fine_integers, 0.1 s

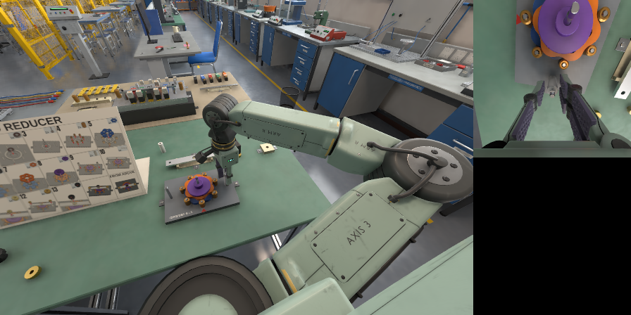R 569 -129 65, 0 0 -100, 100 10 0, 27. Base. Camera 231 -30 520, 64 -26 -72, -38 -93 0
56947,-12923,6456,21084,23278,-4,2696,0,0,0

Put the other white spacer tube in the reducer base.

56966,-12876,8056,21082,23279,-7,2697,-11,-3,0
